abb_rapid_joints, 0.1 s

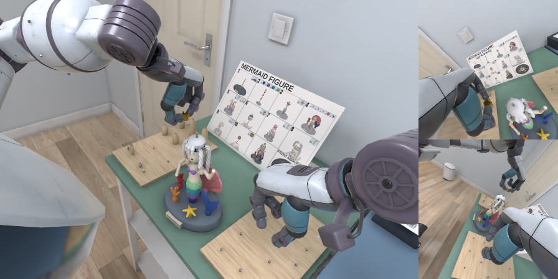R joints 146 56 -91 131 112 -59 -5, 520 -62 222, 0 -2 -100, 19 98 -2, 7, tips 21 38 153, 23 78 155, 8 54 93. L joints 143 68 -78 138 76 -99 80, 574 253 266, 4 1 -100, -97 -25 -4, 7, tips 24 -37 133, 27 -74 135, 9 -54 86. Torso joints 292. Camera 239 -167 609, 57 56 -60, 74 -67 8
T_ROB_R: MoveAbsJ [145.8,56.4,-91.0,130.7,111.7,-59.1,-4.8], vmax, fine, tool0;
T_ROB_R: g_MoveTo 7.3;
T_ROB_R: Set_thumb [21.4,38.5,153.2];
T_ROB_R: Set_index [23.4,77.9,154.6];
T_ROB_R: Set_middle [8.1,54.4,93.3];
T_ROB_L: MoveAbsJ [142.7,68.1,-78.2,137.9,75.7,-98.9,79.8], vmax, fine, tool0;
T_ROB_L: g_MoveTo 7.1;
T_ROB_L: Set_thumb [23.9,-36.6,133.2];
T_ROB_L: Set_index [26.7,-73.9,135.1];
T_ROB_L: Set_middle [8.8,-54.5,85.8];
Set_torso [291.7];

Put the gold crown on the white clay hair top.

T_ROB_R: MoveAbsJ [145.8,56.4,-91.0,130.7,111.6,-59.0,-4.7], vmax, fine, tool0;
T_ROB_R: g_MoveTo 7.6;
T_ROB_R: Set_thumb [21.5,38.2,153.3];
T_ROB_R: Set_index [23.4,78.6,154.8];
T_ROB_R: Set_middle [8.1,54.3,93.3];
T_ROB_L: MoveAbsJ [143.0,63.6,-76.5,138.4,78.2,-99.8,81.7], vmax, fine, tool0;
T_ROB_L: g_MoveTo 4.0;
T_ROB_L: Set_thumb [24.2,-39.0,132.5];
T_ROB_L: Set_index [26.7,-71.6,134.2];
T_ROB_L: Set_middle [8.8,-54.4,86.1];
